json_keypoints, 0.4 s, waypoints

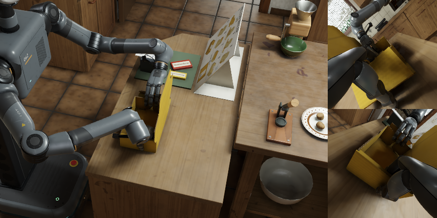R 597 -121 827, 4 0 -100, 0 100 0, 3, tips 17 35 123, 24 54 124, 6 55 124, -13 55 120. L 573 137 840, 5 -39 -92, 4 92 -39, 96, tips 17 13 122, 29 -104 124, 6 -107 125, -18 -107 121. Base. Camera 861 -1195 2179, -12 69 -72, 98 21 4
{"right": {"points": [591.5, -120.4, 947.4, 596.7, -132.3, 827.5, 596.7, -109.2, 827.4], "thumb": [17.0, 34.8, 123.0], "index": [24.1, 53.9, 124.4], "middle": [5.6, 55.0, 124.4], "ring": [-13.3, 55.0, 120.1]}, "left": {"points": [566.6, 183.9, 949.9, 575.2, 190.4, 817.0, 570.4, 83.6, 862.1], "thumb": [16.8, 13.1, 121.6], "index": [28.8, -103.5, 124.3], "middle": [5.6, -107.1, 124.8], "ring": [-18.0, -106.7, 121.2]}, "base": [0.0, 0.0, 0.000]}

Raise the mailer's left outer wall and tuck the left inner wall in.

{"right": {"points": [592.1, -120.8, 946.2, 597.4, -131.3, 826.4, 597.4, -111.3, 826.3], "thumb": [22.5, 70.8, 105.0], "index": [22.1, 27.9, 110.4], "middle": [5.6, 48.1, 121.2], "ring": [-13.3, 50.7, 118.1]}, "left": {"points": [568.3, 165.4, 971.5, 577.0, 172.5, 838.7, 572.1, 65.5, 883.4], "thumb": [16.9, 13.3, 121.6], "index": [28.9, -106.9, 123.1], "middle": [5.6, -107.2, 123.9], "ring": [-18.4, -106.0, 121.1]}}
